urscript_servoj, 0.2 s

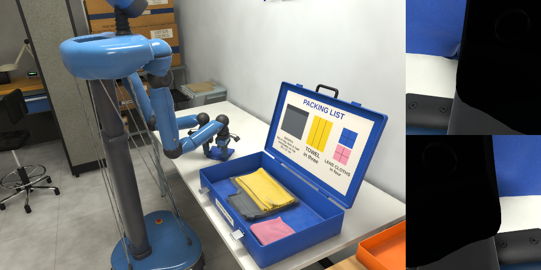R joints -1 -3 110 2 -103 -121, 427 -201 32, 7 4 -100, 84 53 8, 2. L joints -50 12 92 -5 -104 -9, 366 -103 32, 7 5 -100, -85 -53 -8, 2. Torso joints 697. Base. Camera -426 -1337 850, 48 76 -43, 83 -56 -7
servoj([-0.0154, -0.0555, 1.9230, 0.0434, -1.7974, -2.1082]) # right
rq_move(248) # right
servoj([-0.8810, 0.2026, 1.6135, -0.0841, -1.8098, -0.1520]) # left
rq_move(249) # left
set_torso([0.697])
set_base([0.000, 0.000, 0.0000])

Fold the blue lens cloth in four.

servoj([-0.0186, -0.0575, 1.9063, 0.0256, -1.7967, -2.1100]) # right
rq_move(240) # right
servoj([-0.8789, 0.1990, 1.6027, -0.0585, -1.7937, -0.1469]) # left
rq_move(246) # left
set_base([0.000, 0.000, -0.0002])
